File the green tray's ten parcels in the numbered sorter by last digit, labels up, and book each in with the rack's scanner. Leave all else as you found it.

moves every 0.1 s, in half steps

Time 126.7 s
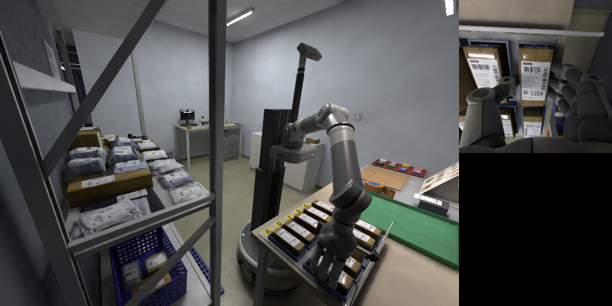C520 R588643355500600500419500441053t500459675i530535678m500535678r470535678e611523437

Rt500504500i500498500m500498500r500498500
Rt500499500i500501500m500501500r500501500
Rt500498500i500502500m500502500r500502500
Rt500497500i500504500m500504500r500504500
hold
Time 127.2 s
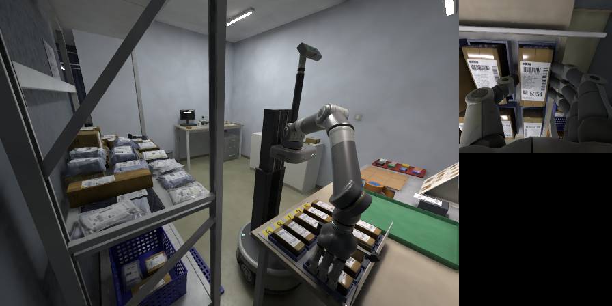C520 R588644355500600500419500441059t500456676i530538678m500538678r470538678e611524437

hold
hold
R499496503
R499480503
R501460502i500501500m500501500r500501500
R502434504501500502500t500501500i500502500m500502500r500502500
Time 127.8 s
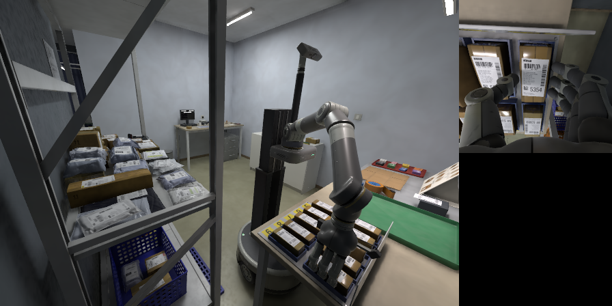C520 R587639356500600500419500441061t500455676i530539678m500539678r470539678e611521438

R503416512504500505500
R507408525511498510500i500502500m500502500
R509408540516496517500
R511414550521494523500r500501500
R512418558526492526500
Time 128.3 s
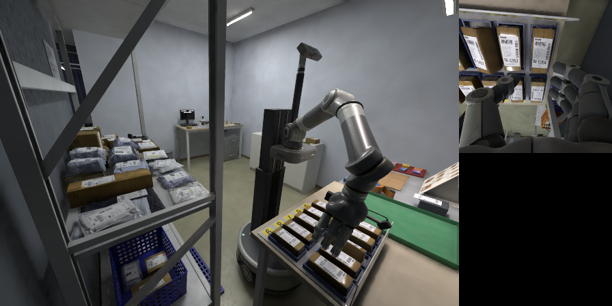C520 R589615364488599509421496438062t500456676i530541678m500541678r470541678e620507445

R514424562529492527500
R514428566531492530500
R514430568533492531500
R515432570535494530500
R514436572536494532500
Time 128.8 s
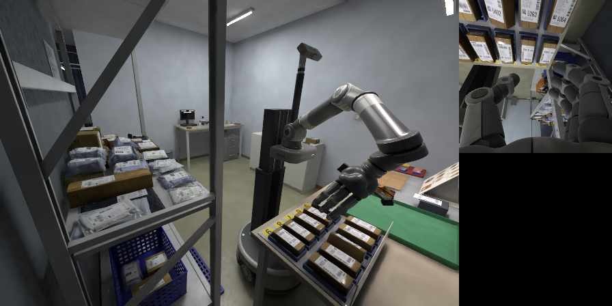C520 R592596381464588530427493432063t500456676i530541678m500541678r470541678e635502452

R515436574536492532500
R515436574535494530500
R512436573534496529500
R512436571533496525500
R514438572530496524500
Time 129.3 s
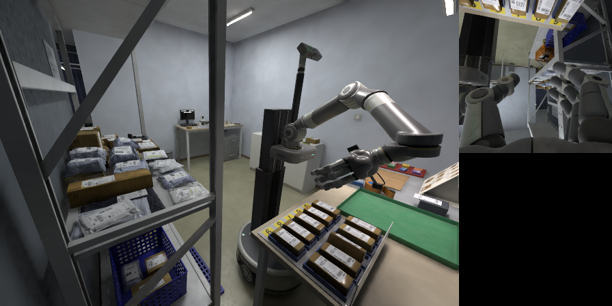C520 R595576404439561551434496425063t500456676i530541678m500541678r470541678e648499460

R513442569524498520500
R510450557520500515500
R505464541516500511500
R503478527510500507500
R504490514
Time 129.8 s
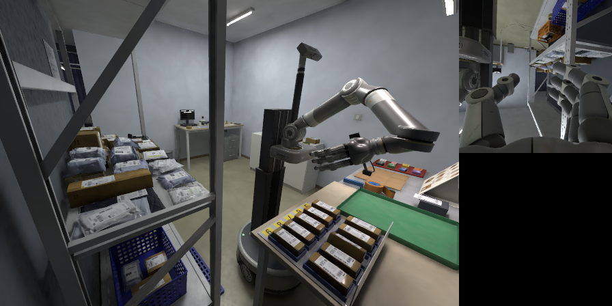C520 R597564417432545557435499424063t500456676i530541678m500541678r470541678e654494468

R502496504
hold
hold
R508512492498502496500t500496500i500505500m500505500r500505500
R518524481492504492500t500488500i500513500m500513500r500513500
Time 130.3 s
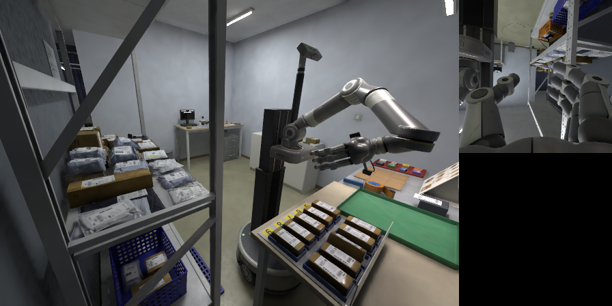C520 R598564418432545558435500424063t500455676i530542678m500542678r470542678e654495468

R529540466485506485500t500479500i500521500m500521500r500521500
R538552457479510477500t500475500i500526500m500526500r500526500
R543558453473512468500t500478500i500521500m500521500r500521500
R544562450468514462500t500485500
R542564451464516457500
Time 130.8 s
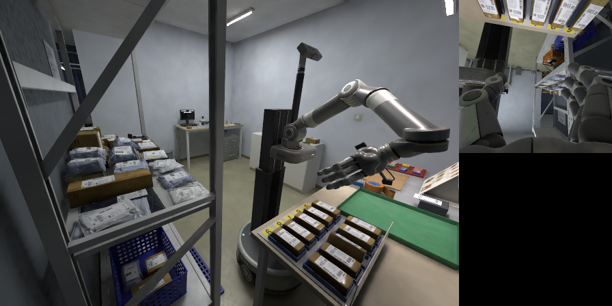C520 R608578407448567553429501430118t500430676i530570678m500570678r470571678e648497462

R542566451462516453500
R543568453461516451500
R542570456461516451500t500499499
R537574460463514455500
R533578461466512458500
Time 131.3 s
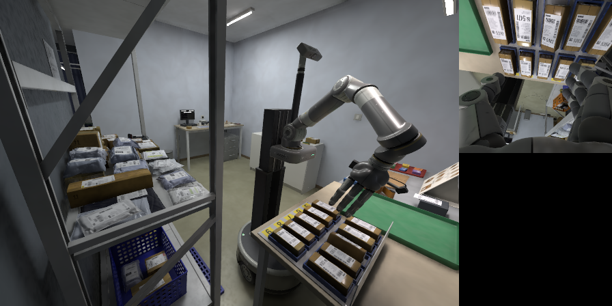C520 R621600393494595529421513440125t500425676i530573678m500573678r470573678e637492461

R529584467471510463500
R522588475476508471500
R513584485486504482500
R506576493
R501558497
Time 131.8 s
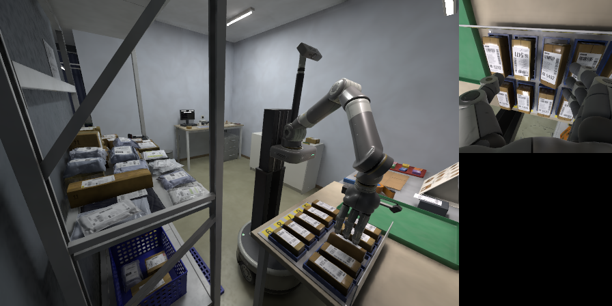C520 R627621387516598514422522442125t500425676i530573678m500573678r470573678e631497455

R501536502
R499516503
hold
hold
hold
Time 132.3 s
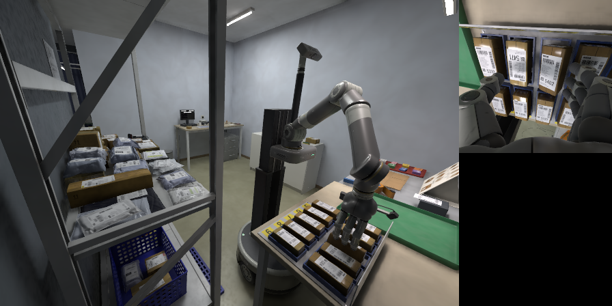C520 R627628386517598513422521441125t500425676i530573678m500573678r470573678e631499453

R500512500
R500524500
R500528500
R499526498497502499500
R500522500
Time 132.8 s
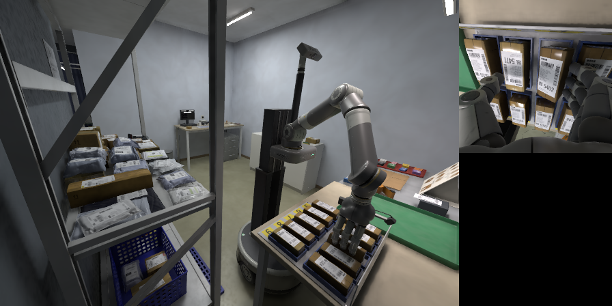C520 R627635386517598513421521442125t500425676i530573678m500573678r470573678e631502451

R500516500
R500508500
hold
R501500502
hold
hold
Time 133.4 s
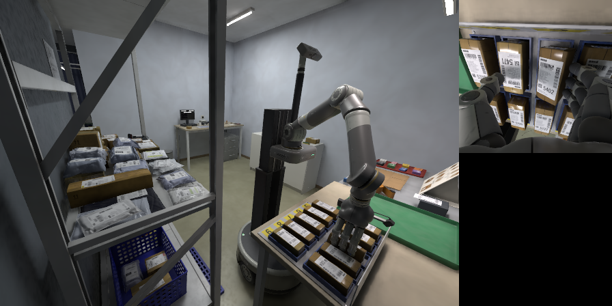C520 R627636386517598512421521442125t500425676i530573678m500573678r470573678e631503450

R503502501
R505506502
R507508501
R507506501
R507506501
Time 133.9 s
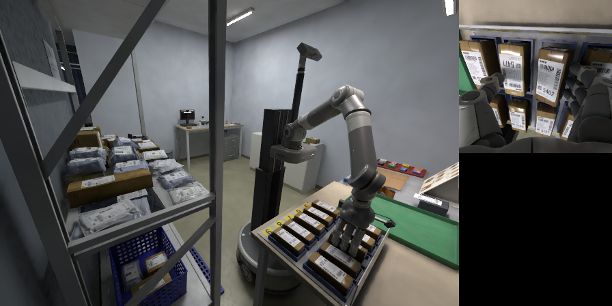C520 R628638387517598512421521442126t500425676i530573678m500573678r470573678e632504450

R506508504
R506508504
R505506502
R505504502
R505502502
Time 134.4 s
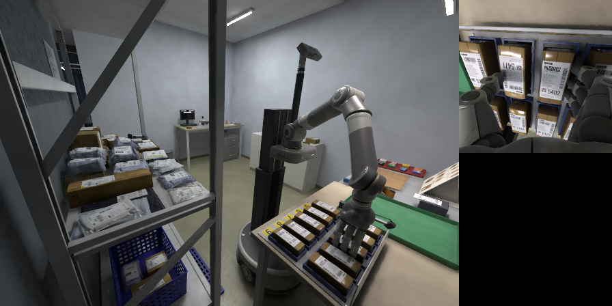C520 R629639387517598512421521442127t500425676i530574678m500575678r470575678e633504450

hold
Rr500498501
R503500501i500498501m500498501r500497501
R499500498m500497501
R494498496
R495490498i500498500
R497482497i500499500m500499500
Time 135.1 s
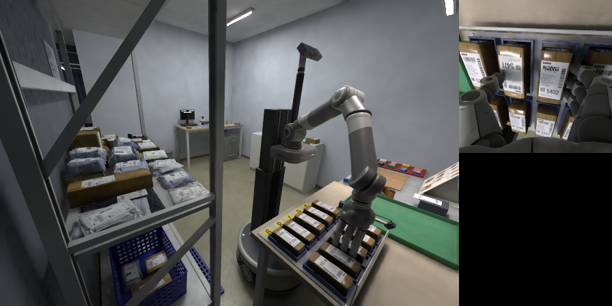C520 R629638386517598512421521442125t500425676i530573678m500573679r470573678e632504450

R497468499i500500499r500500499
R500452500i500501500m500501500r500501500
R499426503502498504500
R494408507506496508500r500501500
R487400515512494517500
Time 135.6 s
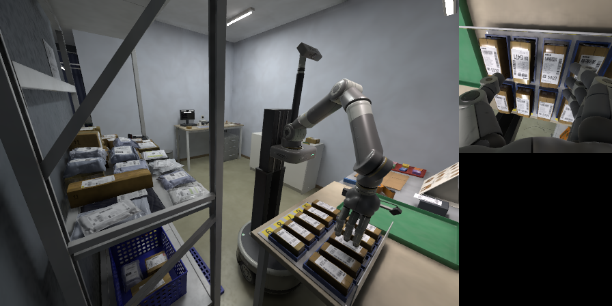C520 R628622387514598513422519441126t500425676i530574678m500573679r470574678e633496456

R477400523518490527500
R472404530527486536500
R466410537531486541500
R461416541533484545500
R458420544536482547500
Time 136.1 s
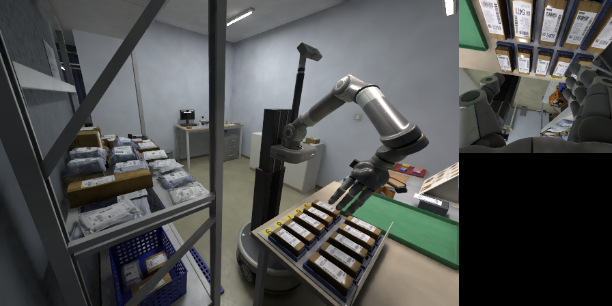C520 R620598395484594532424509436126t500425676i530574678m500573679r470574678e641492463

R455422548539484549500
R454426549539486549500
R453428551539488544500
R454430551537488540500
R455434548530490535500
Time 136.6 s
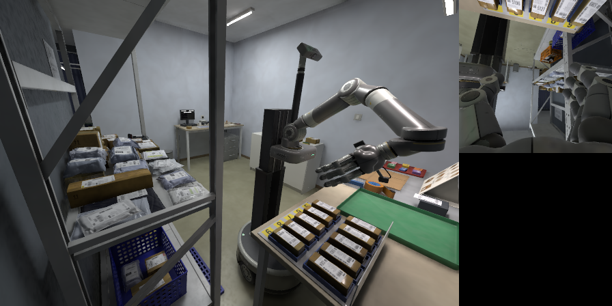C520 R606576409445564553431501427126t500425676i530574678m500573679r470574678e650495465

R459444542523494527500
R470458531517496519500
R482472519511498510500
R491486508507500506500
hold
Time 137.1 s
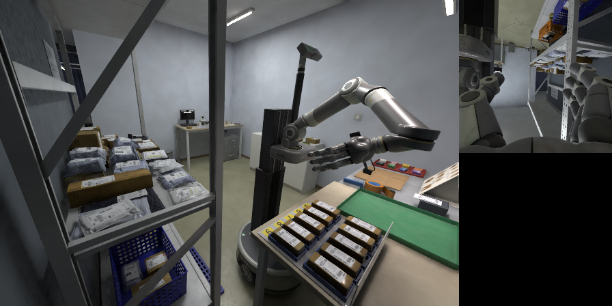C520 R597563418432545558435500424126t500425676i530574678m500573679r470574678e653494468

hold
hold
B499500500
B496500500
B491500501
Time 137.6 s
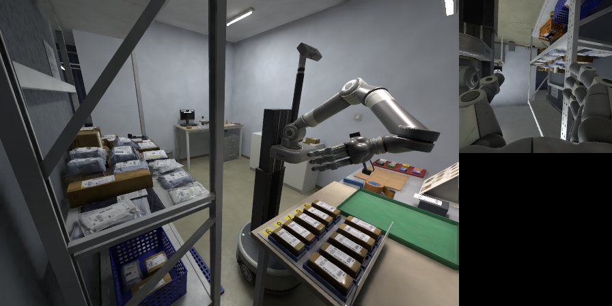C520 R597563418432544559435500424126t500425676i530574678m500573679r470574678e653494468

B485500501
B480500501
B476500502
B472500502
B467500502
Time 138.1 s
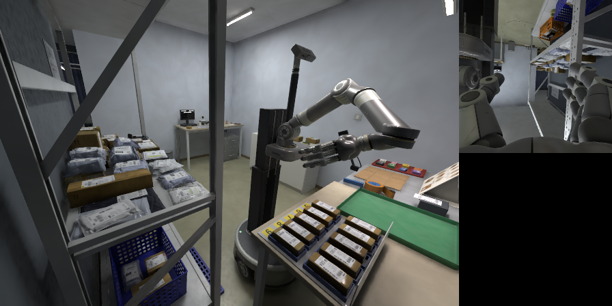C520 R591563428432544559435500424126t500425676i530574678m500573679r470574678e646494478

B463500503
B459500503
B454500503
B450500503
B448500504
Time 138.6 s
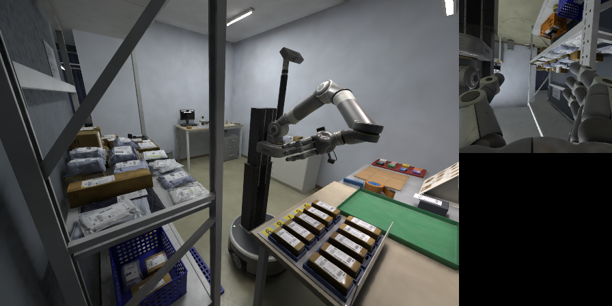C520 R579563445431544558436500423126t500425676i530574678m500573679r470574678e633494498

B444500504
B441500504
B438500504
B435500505
B433499505
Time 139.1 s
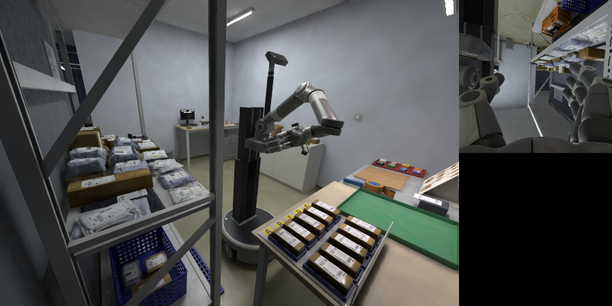C520 R559563474430544557437500422126t500425676i530574678m500573679r470574678e614494526

B432499505
B430500503
R498500501 B429500503
B428500505
B427500505
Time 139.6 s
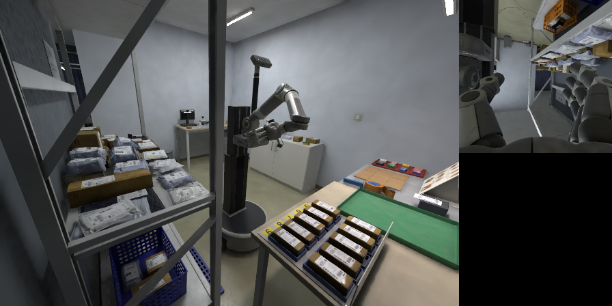C520 R540563502429544556438500421126t500425676i530574678m500573679r470574678e591494558

B428499505
B427499506
B428500503
B428500503
B429500505
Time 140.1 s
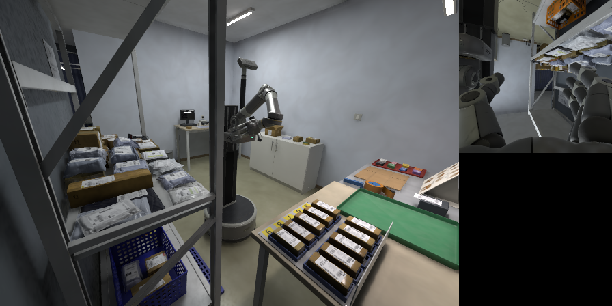C520 R514563537428544554440500420126t500425676i530574678m500573679r470574678e567494590

B431500505
B433500505
B435499505
B437500504
B440500502
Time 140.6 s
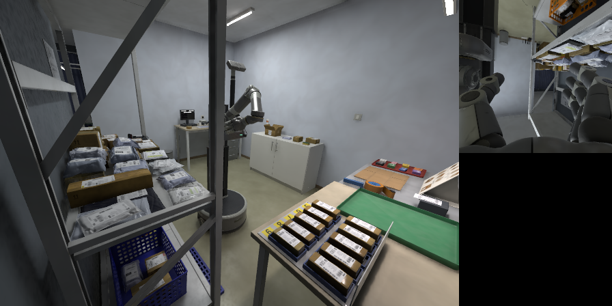C520 R495563563427544553441500419126t500425676i530574678m500573679r470574678e544494620

B443500504
B446500504
B449500504
B452500504
B456500503
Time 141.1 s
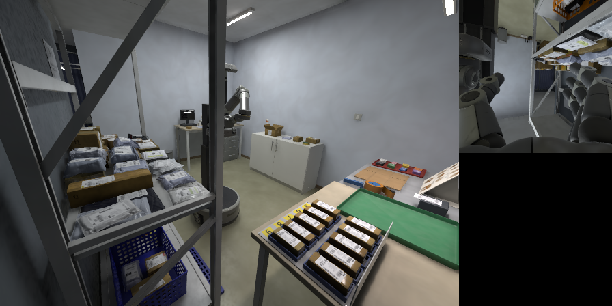C520 R474563589427544552442500418126t500425676i530574678m500573679r470574678e525494643

B461500503
B465500503
B469500502
B473500502
B478500501
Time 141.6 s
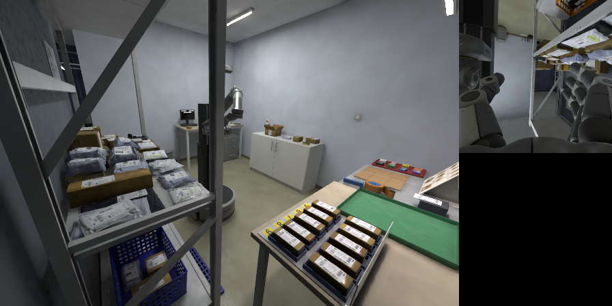C520 R463563603426544551443500418126t500425676i530574678m500573679r470574678e513494658

B483500501
B488500501
B493500500
B497500499
B494500498
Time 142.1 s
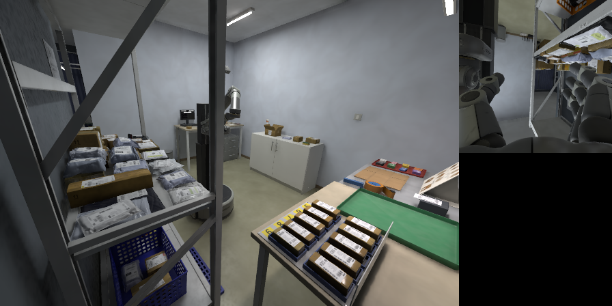C520 R459563607426544551443500418126t500425676i530574678m500573679r470574678e509494663

B485500495
B474500492
B465500490
B457500487
B449500485
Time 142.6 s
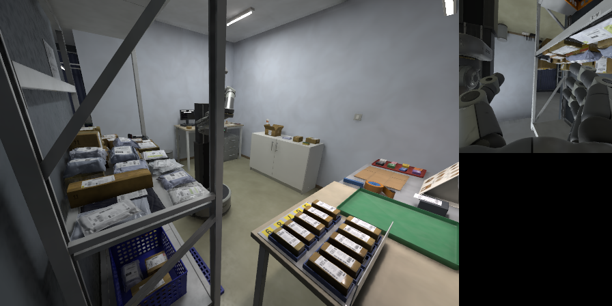C520 R447563617427544553441500419126t500425676i530574678m500573679r470574678e497494673

B443501483
B439501481
B435501482
B434501482
B435501481
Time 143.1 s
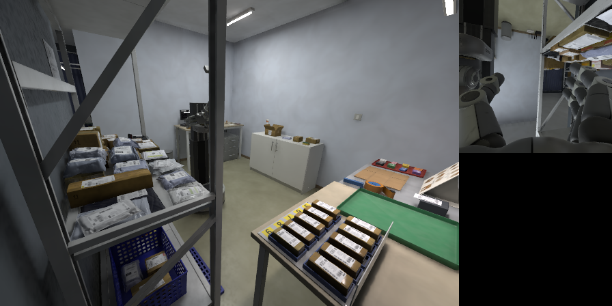C520 R415563646432544558435500424126t500425676i530574678m500573679r470574678e471494696

B436501481
B440501482
B445501484
B452501487
B460500489
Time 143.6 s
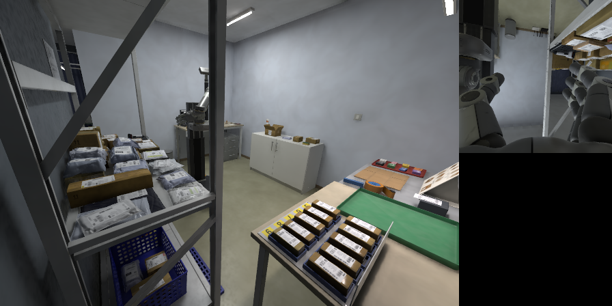C520 R391563671435544562431500428126t500425676i530574678m500573679r470574678e448494719

B469500492
B479500493
B489500496
hold
hold
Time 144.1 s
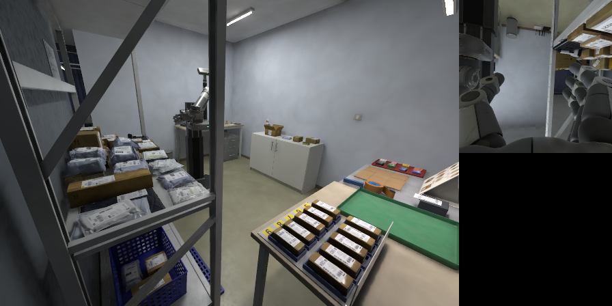C520 R381563682437544564429500430126t500425676i530574678m500573679r470574678e441494727

hold
hold
hold
hold
R481504502502496499500t500505500i500496500m500497499r500496500
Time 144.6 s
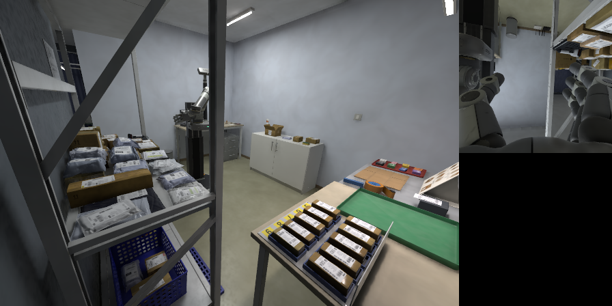C520 R382563682437544564429500430126t500425676i530574678m500573679r470574678e441494727

R459508505505492496500t500512500i500488500m500490499r500488500
R432514510508486492500t500512500m500489500r500488500
R412518513509478490500i500488500m500488500r500488500
R402520515511472486500t500505500i500488500m500487500r500488500
R400520516512468484500t500504500i500488500m500488500r500488500
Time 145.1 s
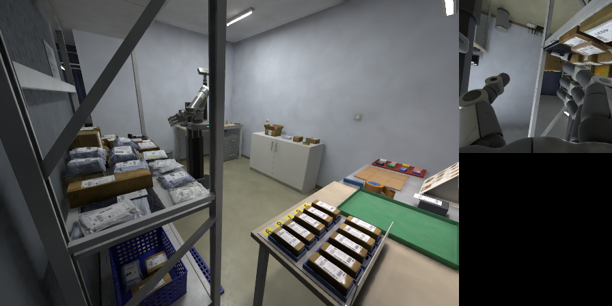C520 R364567684431544558440510421102t500436676i530560678m500561678r470560678e434490728

R400520516513464479500t500506500i500488500m500488500r500488500
R398518516514462477500t500508500i500495500m500495500r500495500
R396518517512460473500t500510500i500495500m500495500r500495500
R396518517511458471500t500510500i500497500m500496500r500497500
R396516517508458468500t500499500i500499500m500499500r500499500
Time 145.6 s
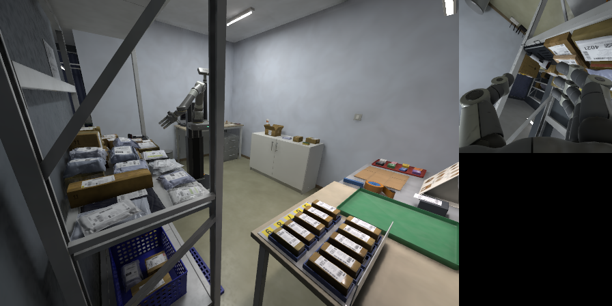C520 R333573688425554537479534408078t500446676i530547678m500548678r470547678e419479735

R397516519507458466500t500506500i500494500m500494500r500494500
R396516522506458464500t500503500i500499500m500499500r500499500
R400516520505460463500t500505500
R410512518504466465500t500504500i500499500m500499500r500499500
R418510516502472469500i500501500m500501500r500501500
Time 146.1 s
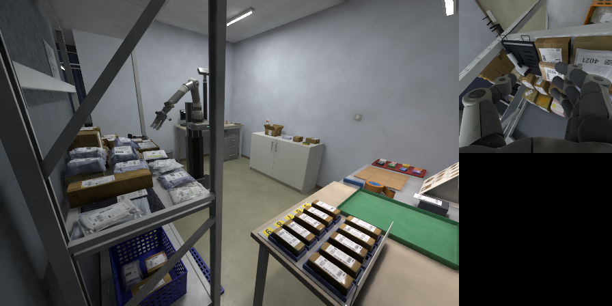C520 R306579693437576517524540412071t500450676i530545678m500545678r470545678e400471746

R422510517500474470500
R425508518501476471500
R427508519499478472500
R431510517499480472500
R427510519499482472500
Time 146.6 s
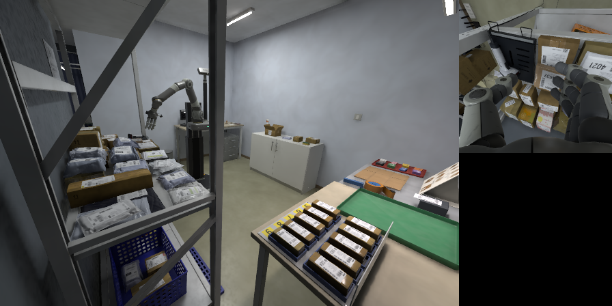C520 R286582697458590507553531421070t500452676i530545678m500545678r470545678e381472749

R424510520499482472500
R419512525498484470500
R413514530497484469500
R404516535497484469500
R402520541497486469500
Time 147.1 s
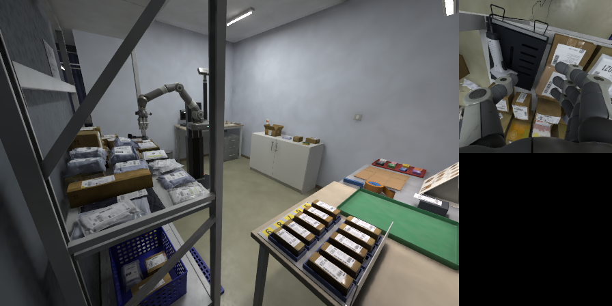C520 R263586704484599502571512431070t500452676i530546678m500546678r470545678e355484749

R406524544497488473500
R412530547498492481500
R417534554498496490500
R425540559
R439544560e455550513
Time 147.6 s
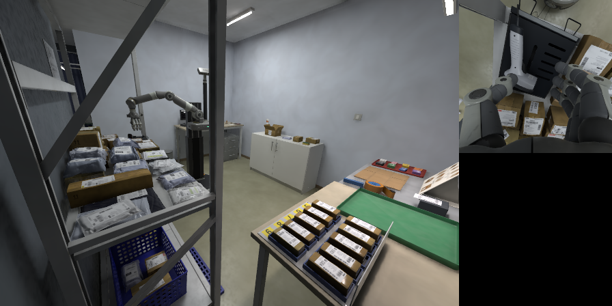C520 R239594718501600500576499435070t500452676i530546678m500546678r470545678e329506753

R457540552
R473532538
R484522529501500502500
R491514519
R497508508
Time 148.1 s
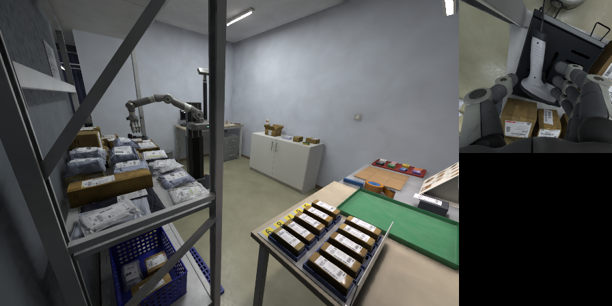C520 R232602728500600500576500436070t500452676i530546678m500546678r470545678e324513756

hold
hold
R504512505500504500500
R508528509500508500500
R510542509500510500500
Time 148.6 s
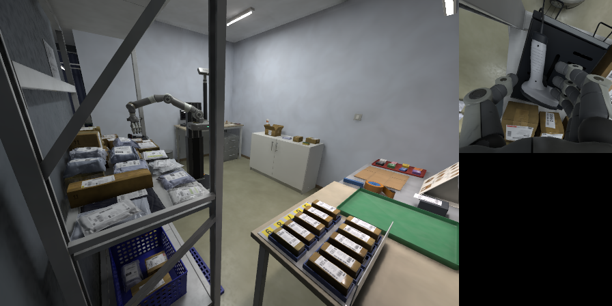C520 R232606730500600500574500433070t500452676i530546678m500546678r470545678e324512756

R510548507500510500500
R506548504500508500500
R501542502
R500532500
R500522500
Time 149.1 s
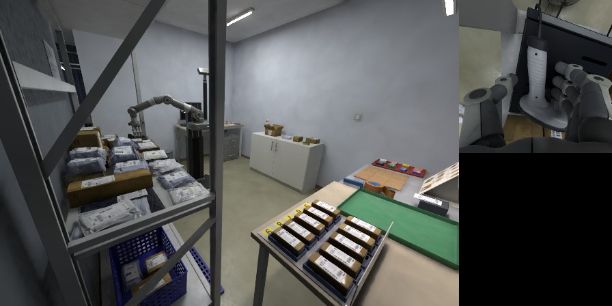C520 R233617730500600500570500429070t500452676i530546678m500546678r470545678e323515755

R501512502
hold
hold
hold
Rt500511500i500489500m500489500r500503500
Rt500519500i500493503m500493503
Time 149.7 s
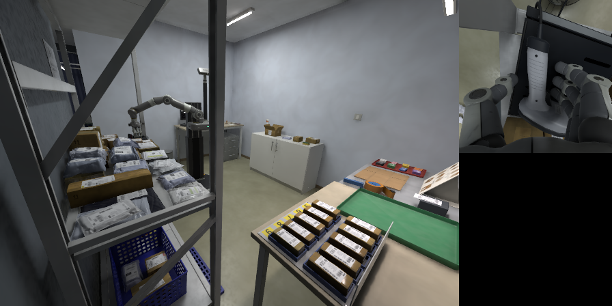C520 R233619731500600500571500429067t500454676i530544678m500544678r470546678e323516755

Rt500519500i500490501m500490501
Rt500516500i500489500m500489500
Ri500486498m500487499
Ri500487499m500488499
Ri500488499m500488499
